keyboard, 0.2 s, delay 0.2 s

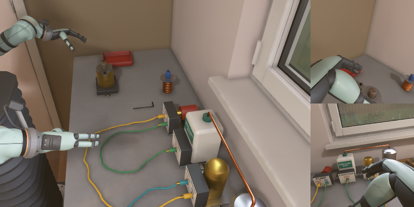R -192 488 470, 21 61 76, 97 -2 -25, 81, tips 13 -10 103, 18 89 104, 3 90 105. L -322 505 1020, 79 58 -22, -26 -2 -96, 81, tips 13 10 103, 18 -89 104, 3 -89 105. Base. Camera 751, 1 63 78, 100 -1 0

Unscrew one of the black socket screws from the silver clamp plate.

L> d14 f2 s18 i8 e12 j3
